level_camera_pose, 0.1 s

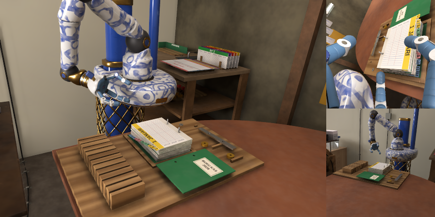R -133 327 879, 92 21 -34, -27 95 -13, 86, tips 0 -52 147, 44 25 147, -43 25 147. Base. Camera 524, 2 39 92, 100 -6 0
R467582470592521466473595487086t500500500i500500500m500500500 B500500500

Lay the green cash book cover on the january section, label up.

R479582461586544475452586483119t500482500i516509500m483510500
